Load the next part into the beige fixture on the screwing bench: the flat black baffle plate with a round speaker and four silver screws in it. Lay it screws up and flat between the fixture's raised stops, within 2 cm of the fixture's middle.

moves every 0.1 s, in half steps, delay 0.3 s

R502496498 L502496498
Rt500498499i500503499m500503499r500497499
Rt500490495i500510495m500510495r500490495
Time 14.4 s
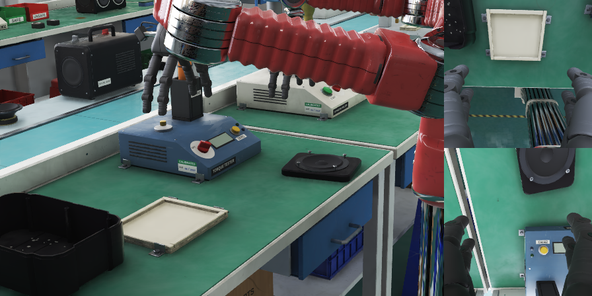C518 R537611712500600500445500417126t518426647i518574647m482574647r482426647e618563711 L472587600500600500555500583126t518574647i518426647m482426647r482574647e488540521

R502498500t500481488i500520489m500520489r500480489
Rt500477483i500524484m500524484r500476484
Rt500482485i500519486m500519486r500481486
Rt500491491
Rt500498497
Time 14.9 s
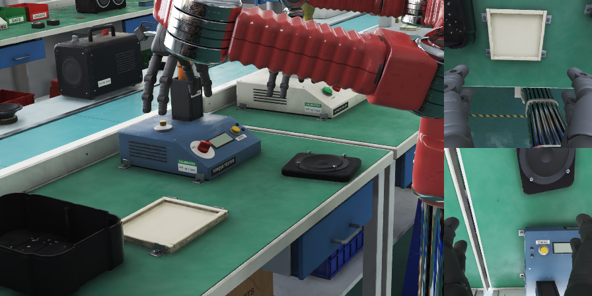C518 R537611712500600500445500417126t518408635i518592637m482592637r482408637e618563711 L472587600500600500555500583126t518574647i518426647m482426647r482574647e488540521

hold
Rt500500501i500499500m500499500r500501500
R502498494498500498500t500504504i500495503m500495503r500505503 L497498488
R505500484497498492500t500508506i500492504m500492504r500508504 L488498469
R508506473495496486500t500510508i500494503m500494503r500506503 L476498442
R509508463491496481500t500506504i500495503m500495503r500505503 L468496419
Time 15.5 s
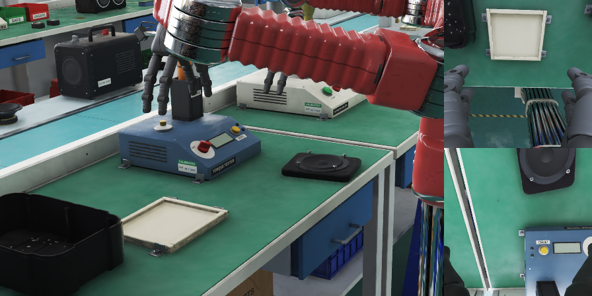C518 R537611712500600500445500417126t518400628i518599631m482599631r482401631e618563711 L472587600500600500555500583126t518574647i518426647m482426647r482574647e488540520

R513512455488496475500t500504503i500496503m500496503r500504503 L463496405
R516514449486494471500i500494504m500494504r500506504e463494487 L459496399
R516518445486492471500t500512506i500479510m500479510r500521510e459480485 L459498399e517512425
R514516447486494471500t500501501i500499501m500499501r500501501e459476483 L461498405e519508433
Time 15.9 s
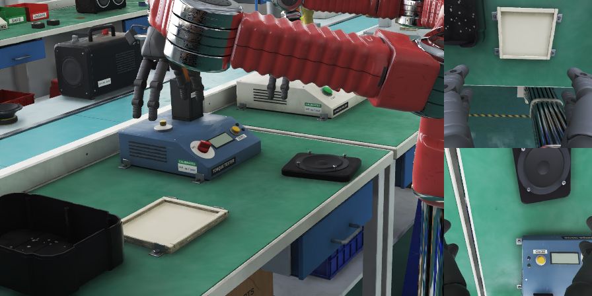C518 R539613706512599495447502415126t518410636i518591635m482591635r482409635e613564709 L466587587500600500555500583126t518574647i518426647m482426647r482574647e489542507

R516518447484494471500t500504502i500492504m500492504r500508504e457478481 L468496419
R518524449484494469500t500495498i500509496m500509496r500491496e457484479 L476498440
R520530451482494469500e458486477 L486498465
R523538458482494471500e459498479
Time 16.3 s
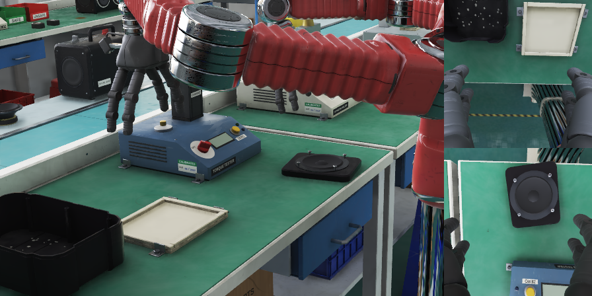C518 R542617695533593486451504413126t518415639i518581641m482581641r482419641e604560706 L457587567500600500555500583126t518574647i518426647m482426647r482574647e492545493

R527544466484496473500i500503498m500503498r500497498e463504479
R532554470484496471500e467528482
R530552478486496475500e473536484
R529554482485496479500e481546489 L502498498
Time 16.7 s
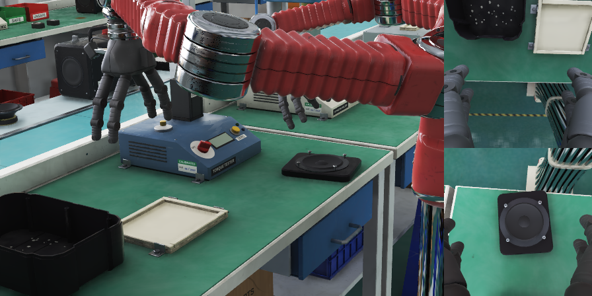C518 R547624685553581477456503410126t518412638i518588638m482588638r482413638e595559702 L454588561500600500555500583126t518574647i518426647m482426647r482574647e493546490

R523542488489498485500
R519530491493498489500
R510516495496498494500
hold
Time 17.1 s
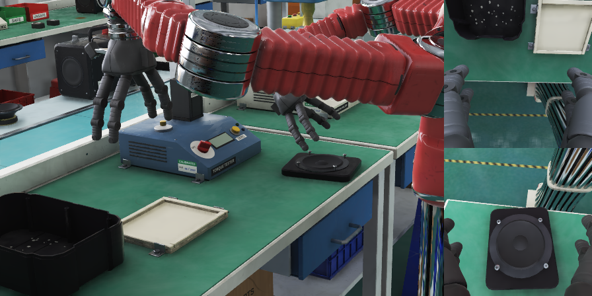C518 R554635681567568470459500409126t518412637i518588638m482588638r482412638e591567699 L454588561500600500555500583126t518574647i518426647m482426647r482574647e493546490

hold
hold
hold
hold
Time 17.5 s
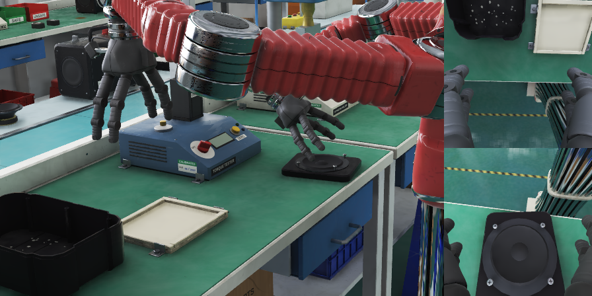C518 R555639680570564469460500408126t518412637i518588638m482588638r482412638e590569698 L454587561500600500555500583126t518574647i518426647m482426647r482574647e493546490

R502494500 L502496498
L502494498
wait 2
R502500498
R502510498
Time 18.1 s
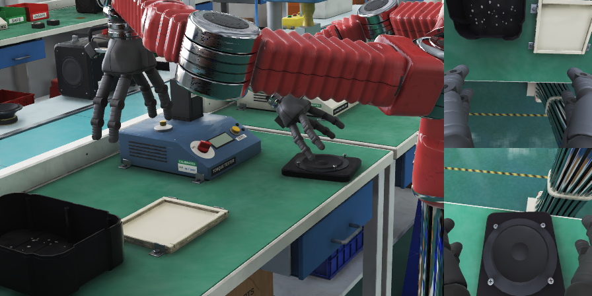C518 R555638680570564469460500408126t518412637i518588638m482588638r482412638e590569698 L455587561500600500555500583126t518574647i518426647m482426647r482574647e493545490

R500522498
R500536498
R500542498
R500536498
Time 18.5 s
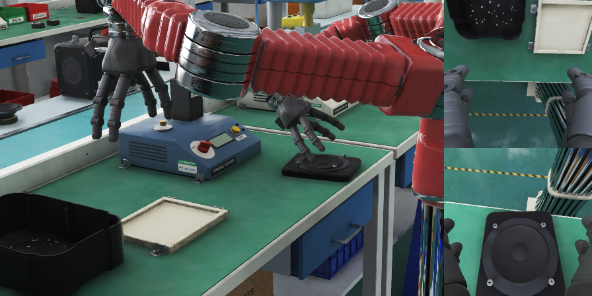C518 R555641680570564469460500408126t518412637i518588638m482588638r482412638e590570698 L455587561500600500555500583126t518574647i518426647m482426647r482574647e493545490

R500526498
R500510498
hold
hold
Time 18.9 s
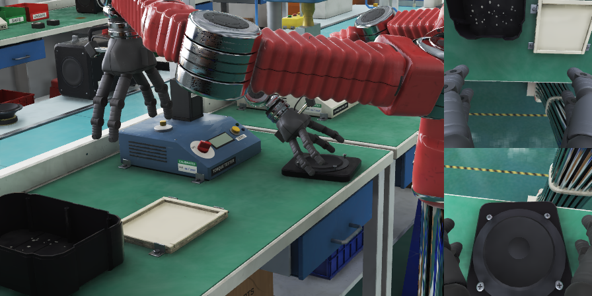C518 R555649680570564469460500408126t518412637i518588638m482588638r482412638e588576696 L454587561500600500555500583126t518574647i518426647m482426647r482574647e493545490

Rt500502501i500498501m500498501r500502501
Rt500506504i500495504m500495504r500505504
Rt500509506i500491506m500491506r500509506
Rt500510507i500489507m500489507r500511507
Rt500510506i500488506m500488506r500512506
Rt500509503i500489504m500489504r500511504
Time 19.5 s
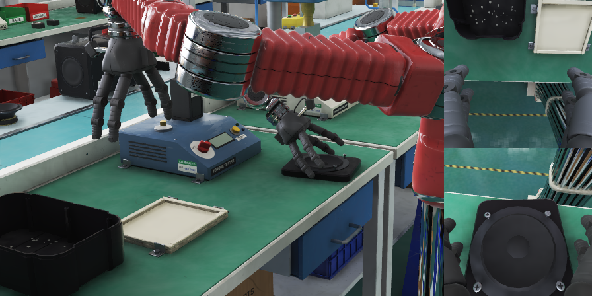C518 R555649679570564469460500408126t518416640i518586640m482586640r482414640e588576696 L454587561500600500555500583126t518574647i518426647m482426647r482574647e493545490

Rt500508501i500490502m500501500r500499500
Rt500505500m500501500
Rt500503500m500501500
Rt500499501i500489503m500486505r500514505
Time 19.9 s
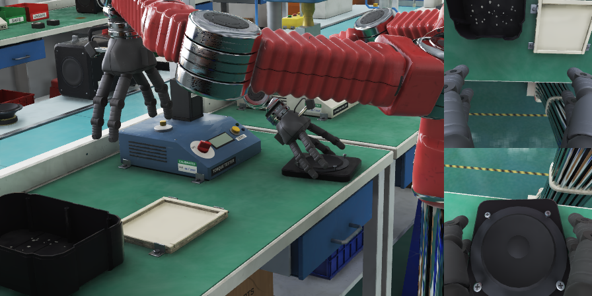C518 R555649679570564469460500408126t518428647i518572647m482577644r482423644e588576696 L454587561500600500555500583126t518574647i518426647m482426647r482574647e493545490

Rt500513504i500468504m500465508r500535508
Rt500529505i500448499m500444506r500556506
Rt500532502i500450493m500438503r500562503
Rt500521500i500468493
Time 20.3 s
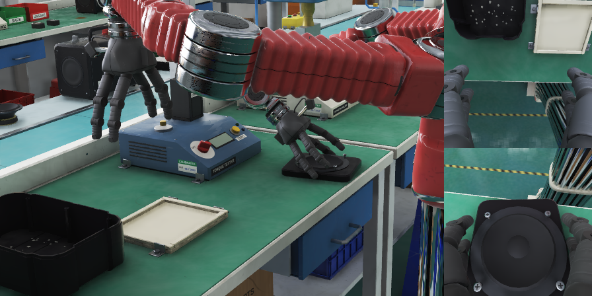C518 R555649679570564469460500408113t518432648i518561649m482577645r482423645e588576696 L454587561500600500555500583126t518574647i518426647m482426647r482574647e493545490

Rt500475494i500547498m500489501r500510501
Rt500469495m500488501r500512501
Rt500476496m500486502r500514502
Ri500522496m500483504r500515503
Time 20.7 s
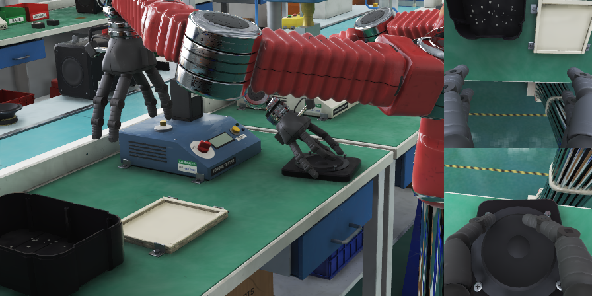C518 R555649679570564469460500408030t518464651i518510645m482575645r482425645e588576696 L455587561500600500555500583126t518574647i518426647m482426647r482574647e493545490

Rt500498500m500481505r500517505
Ri500502500m500480505r500519505
Rm500478505r500521505
Rm500476506r500523506
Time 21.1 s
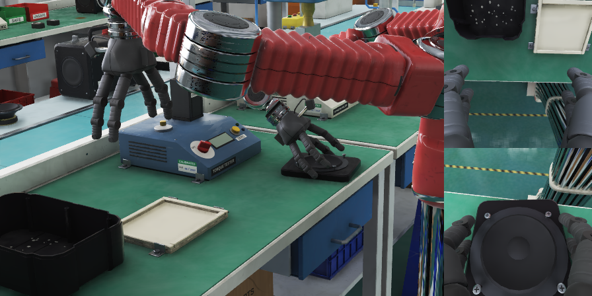C518 R555649679570564469460500408116t518434647i518566647m482576643r482424643e588576696 L454587561500600500555500583126t518574647i518426647m482426647r482574647e493545490

Rm500475506r500525506
Rm500473507r500527507
Rm500471507r500528507
Rm500470507r500530507
Rm500468507r500532507
Rm500466507r500534507
R502486498m500465507r500536507
R502472498m500463507r500537507e500482504
R500458500m500461506r500539506e504472506
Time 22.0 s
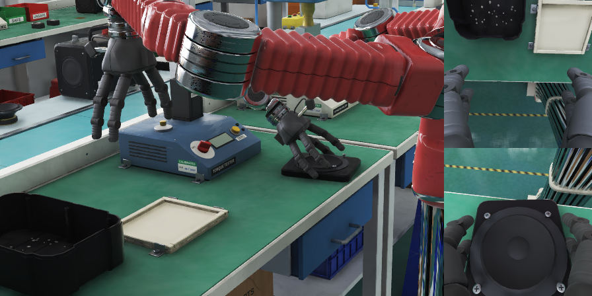C518 R555649679570564469460500408118t518433647i518567647m482575644r482425643e588576696 L454587561500600500555500583126t518574647i518426647m482426647r482574647e493545490

R500452500m500459506r500540506
R500458498m500458506r500542506
R500468500m500456506r500544506
R502480498m500455506r500545506
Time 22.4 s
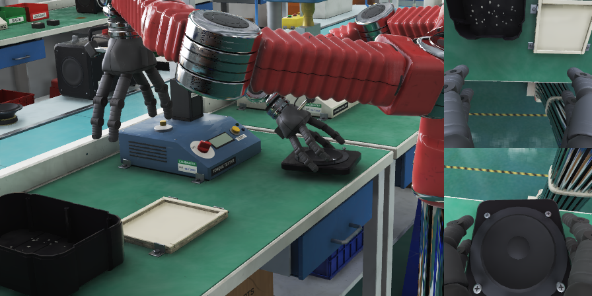C518 R555643679570564469460500408118t518433647i518567647m482575644r482425644e589571697 L454587561500600500555500583126t518574647i518426647m482426647r482574647e493545490

Rm500453505r500547505
Rm500451505r500549505
Rm500450505r500550505
R498496498500502500500m500449505r500551505
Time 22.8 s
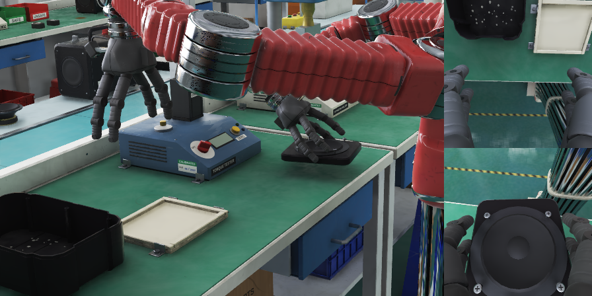C518 R555639679570564469460500408118t518433647i518567647m482575644r482425644e590570698 L454587561500600500555500583126t518574647i518426647m482426647r482574647e493545490

R491496491500506500500
R479494480500512500500
R466494469502518500500
R455494461502524500500
R443496450500530500500e470508474
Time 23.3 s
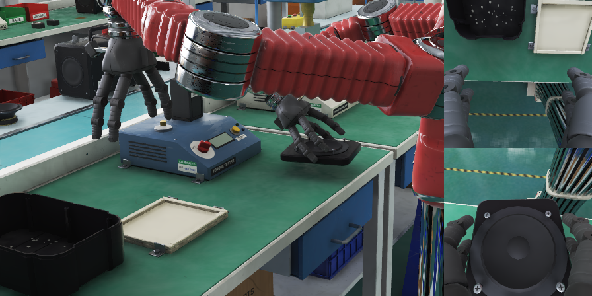C518 R554639678569564467457500410118t518433647i518567647m482575644r482425644e589570697 L455587561500600500555500583126t518574647i518426647m482426647r482574647e493545490

R438494443500536502500e470506476
R434494441502538502500e474508476
R434494443502536500500e476512474
R436496443500536500500e476510476
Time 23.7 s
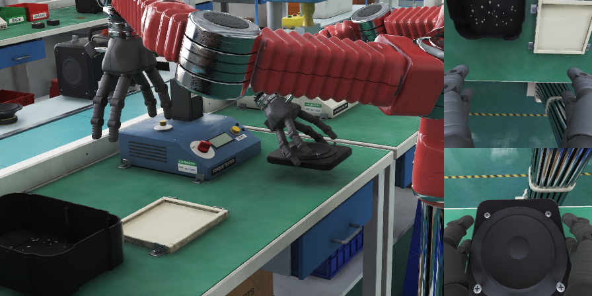C518 R543639669562564455441501420118t518433647i518567647m482575644r482425644e583572692 L454587561500600500555500583126t518574647i518426647m482426647r482574647e493545490

R434494441500538502500
R434494443502536502500
R434494443502536502500
R436494443502536502500
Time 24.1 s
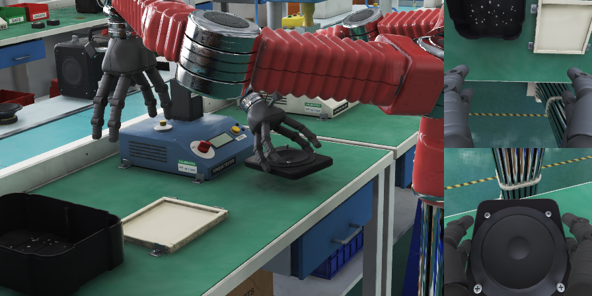C518 R528639656548564440421501438118t518433647i518567647m482575644r482425644e578575687 L454587561500600500555500583126t518574647i518426647m482426647r482574647e493545490

R436494443500538502500
R434494443500538502500
R434494443502538500500
R436494445502536500500
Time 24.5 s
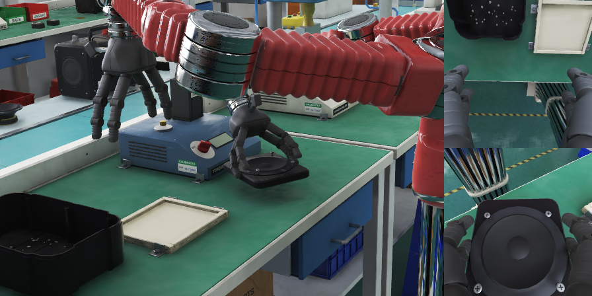C518 R514638644531565430408501461118t518433647i518567647m482575644r482425644e574577683 L454587561500600500555500583126t518574647i518426647m482426647r482574647e493545490

R434494443502536502500
R434494443502536502500e489516481
R432492443502538502500e489514481
R434494445500538502500e487506481
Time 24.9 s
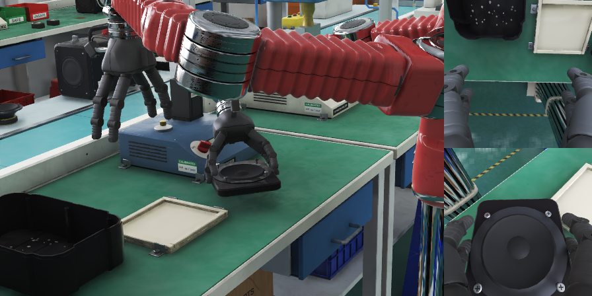C518 R499638632511565425401502487118t518433647i518567647m482575644r482425644e571579679 L454587561500600500555500583126t518574647i518426647m482426647r482574647e493545490

R436494445502536502500
R434494445502536502500
R434492443502538502500
R436494445502536502500
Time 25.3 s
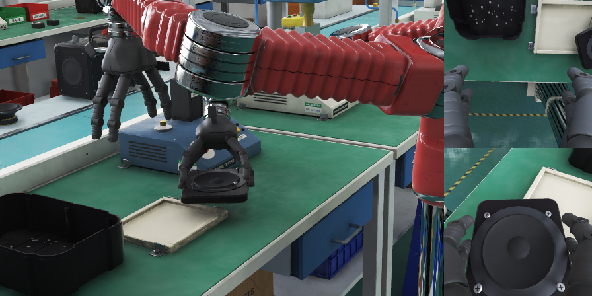C518 R484638621491566425401502514118t518433647i518567647m482575644r482425644e568581674 L454587561500600500555500583126t518574647i518426647m482426647r482574647e493545490

R436494445502536502500e475486460
R441498452502532502500e475486458
R453502462502526502500
R470512474502520500500 L504496500
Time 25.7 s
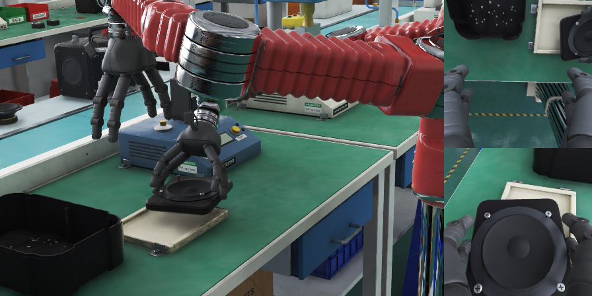C518 R469638609471566431408501539118t518433647i518567647m482575644r482425644e563580666 L454587561500600500555500583126t518574647i518426647m482426647r482574647e493545490

R485518487502512500500
R494512494
R500502500
hold
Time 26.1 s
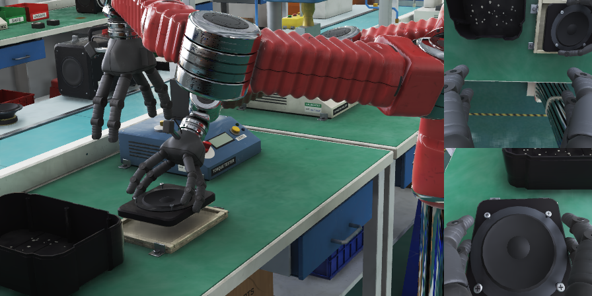C518 R459641602459567437416500555118t518433647i518567647m482575644r482425644e560580660 L454587561500600500555500583126t518574647i518426647m482426647r482574647e493545490

hold
hold
R506506498500500502500
R508516499
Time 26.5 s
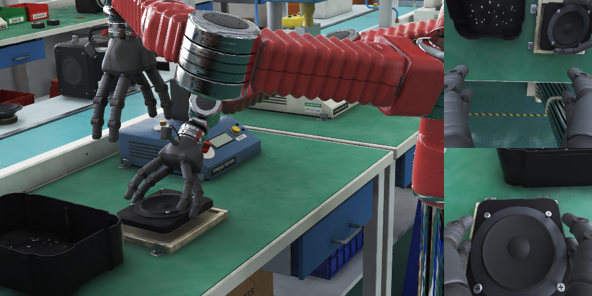C518 R459642602459567438417500556118t518433647i518567647m482575644r482425644e560581659 L455587561500600500555500583126t518574647i518426647m482426647r482574647e493545490

R506520498
R502514500
R502506498
hold
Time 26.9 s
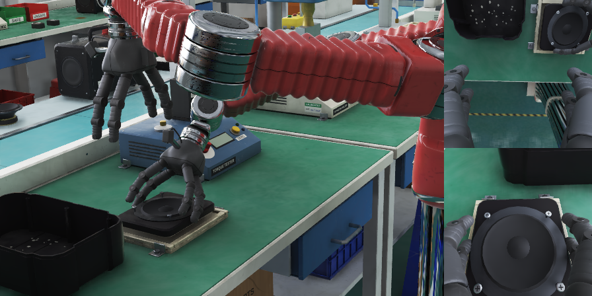C518 R459645602458566438417500556118t518433647i518567647m482575644r482425644e560583659 L455587561500600500555500583126t518574647i518426647m482426647r482574647e493546490

hold
Rt500497500i500504500m500452507r500548507
Rt500493500i500507500m500456510r500544510
Rt500490498i500510498m500462509r500538509
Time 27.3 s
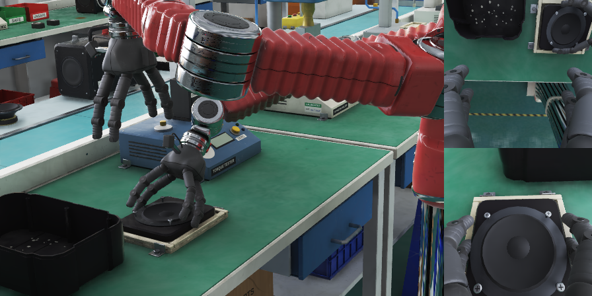C518 R459647601458566437417500556118t518433647i518567647m482575644r482425644e560584659 L455587561500600500555500583126t518574647i518426647m482426647r482574647e493545490

R502500498t500490496i500510496m500466508r500533508
Rt500490494i500510494m500471506r500528506
Rt500489493i500511493m500478504r500522504
Rt500493495m500480504r500519504
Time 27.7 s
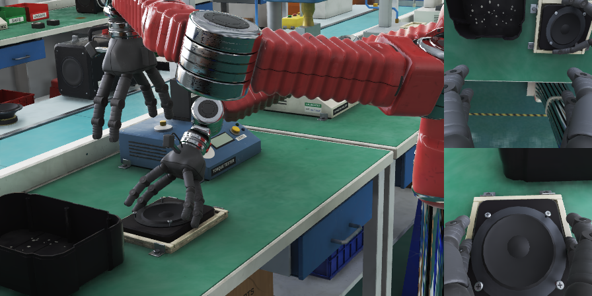C518 R459646602458566438417500556126t518424646i518575646m482576646r482425646e560584659 L455587561500600500555500583126t518574647i518426647m482426647r482574647e493546490

Rm500483503r500517503
Rt500499499m500485503r500514503
Rm500488503r500512503
Rm500490503r500509503
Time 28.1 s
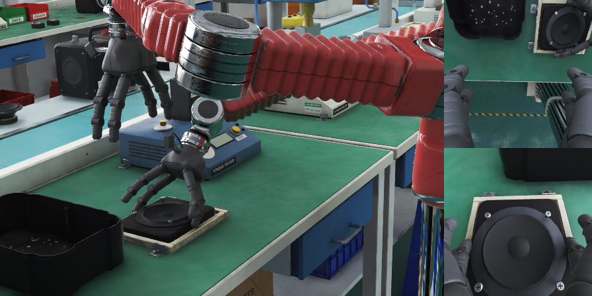C518 R459647601458566438417500556126t518413638i518587639m482576644r482424644e560584659 L455587561500600500555500583126t518574647i518426647m482426647r482574647e493546490

Rm500493502r500506502
Rm500495501r500504501
Rm500497501r500502501
Rm500499500r500499500
Rm500502500r500498499
Rm500504499r500496498
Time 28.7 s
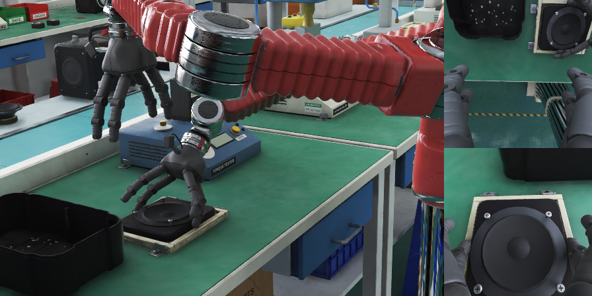C518 R459647601458566438417500556126t518412638i518588638m482576643r482423643e560584659 L455587561500600500555500583126t518574647i518426647m482426647r482574647e493545490

Rm500505498r500495498
Rm500507497r500494497
Rm500507497r500493497
R502492498m500506497
R502474500m500503498
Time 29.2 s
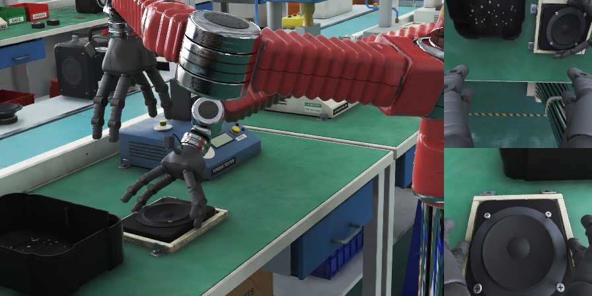C518 R460647601458566438417500556126t518412638i518588638m482581641r482419641e560584659 L455587561500600500555500583126t518574647i518426647m482426647r482574647e493546490

R502452500
R510426499r500499499e504446530
R522414498e509432541
R542414497e520428556
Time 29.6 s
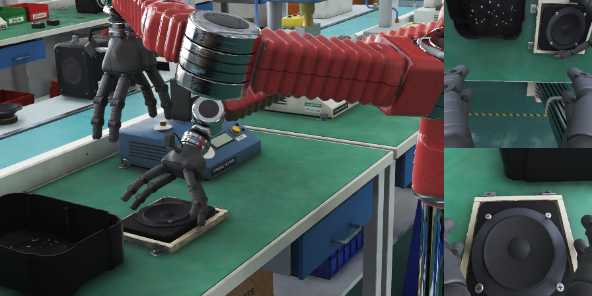C518 R460644602458566438417499556126t518412638i518588638m482587638r482413639e560581661 L455587561500600500555500583126t518574647i518426647m482426647r482574647e493545490

R556432496e526434556
R554450498e527446548
R542468497e520462532
R524486498e509484515
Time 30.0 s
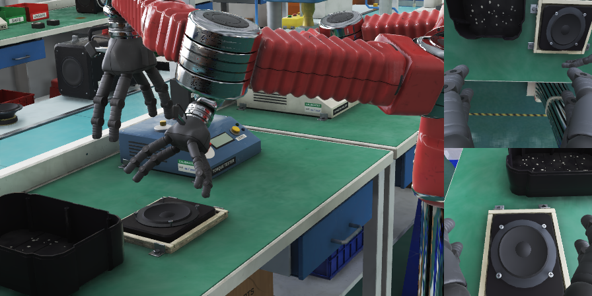C518 R466628601458566438417499556126t518412638i518588638m482588638r482412638e564566671 L455587561500600500555500583126t518574647i518426647m482426647r482574647e493545490

R508492499e504494504
hold
hold
hold
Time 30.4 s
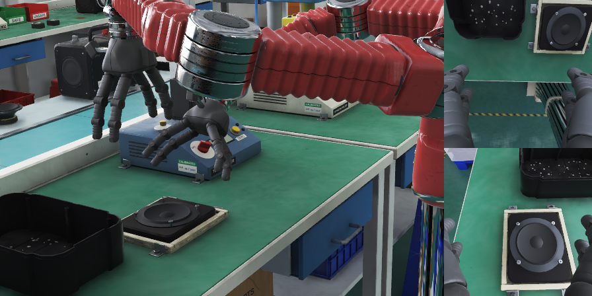C518 R473622601458566438417499556126t518412638i518588638m482588638r482412638e567561675 L455587561500600500555500583126t518574647i518426647m482426647r482574647e493545490

hold
hold
hold
hold
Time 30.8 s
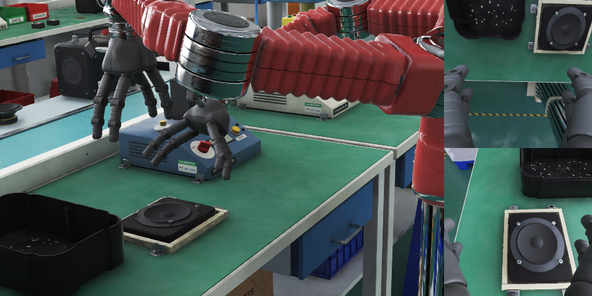C518 R473622601458566438417500556126t518412638i518588638m482588638r482412638e567561675 L455587561500600500555500583126t518574647i518426647m482426647r482574647e493545490

hold
hold
hold
hold
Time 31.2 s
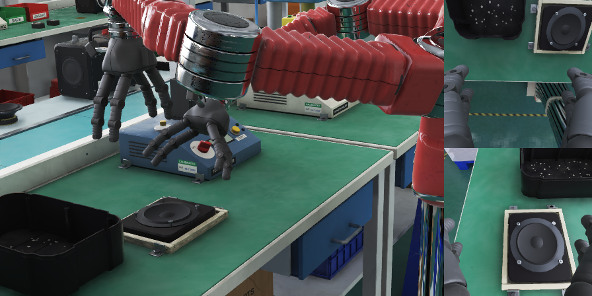C518 R473622601458566438417500556126t518412638i518588638m482588638r482412638e567561675 L455587561500600500555500583126t518574647i518426647m482426647r482574647e493545490

done
